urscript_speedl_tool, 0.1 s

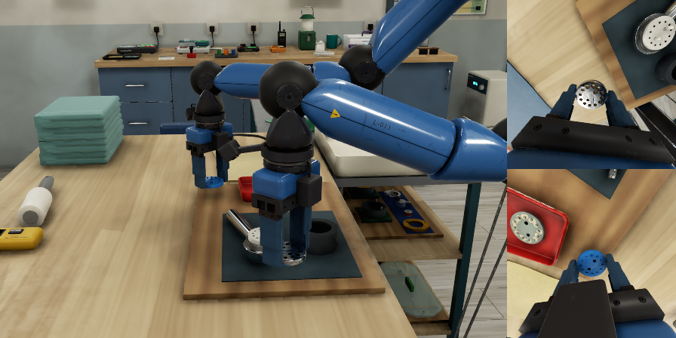R -98 421 1094, 0 100 0, -73 0 -68, 53. L 43 357 655, 0 100 0, 62 0 78, 55. Base. Camera 473, 0 34 94, 100 1 0

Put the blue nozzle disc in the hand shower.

speedl(in_tool([0.165, 0.070, -0.047, -0.01, 0.00, -0.23]), a=5) # right
rq_move(143) # right
speedl(in_tool([0.000, 0.000, 0.000, 0.00, 0.00, 0.00]), a=5) # left
rq_move(138) # left
set_base([0.000, 0.000, 0.00])
